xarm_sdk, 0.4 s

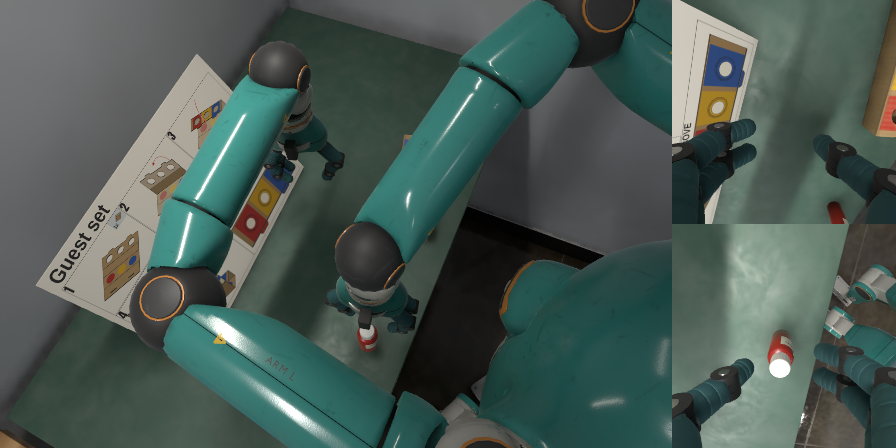R 284 180 134, 0 0 -100, -75 -66 0, 49, tips 0 -34 145, 12 33 146, -12 32 146. L 536 126 152, 0 0 -100, -68 -73 0, 47, tips 0 33 145, 12 -31 146, -12 -31 146. Base. Camera 138 277 828, 39 -18 -90, -57 -82 -8
right.set_servo_cartesian([284.2, 179.9, 133.8, -179.9, 0.2, -48.3])
right.set_gripper_position(333)
right.move_thumb(0.0, -34.0, 145.2)
right.move_index(11.5, 32.7, 146.3)
right.move_middle(-11.5, 32.3, 146.1)
left.set_servo_cartesian([535.8, 126.4, 151.8, 179.7, -0.1, -43.1])
left.set_gripper_position(316)
left.move_thumb(0.0, 32.9, 145.2)
left.move_index(11.5, -31.3, 146.5)
left.move_middle(-11.5, -30.9, 146.2)
base.move(0.0, 0.0, 0.0)

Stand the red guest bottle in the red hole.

right.set_servo_cartesian([281.3, 187.7, 133.8, -179.9, 0.2, -47.8])
right.set_gripper_position(337)
right.move_thumb(0.0, -34.3, 145.2)
right.move_index(11.5, 33.1, 146.3)
right.move_middle(-11.5, 32.6, 146.2)
left.set_servo_cartesian([506.6, 210.9, 153.7, 179.7, 0.3, -39.3])
left.set_gripper_position(315)
left.move_thumb(0.0, 33.0, 145.2)
left.move_index(11.5, -31.2, 146.0)
left.move_middle(-11.5, -30.9, 146.1)
base.move(0.0, -0.2, 0.0)
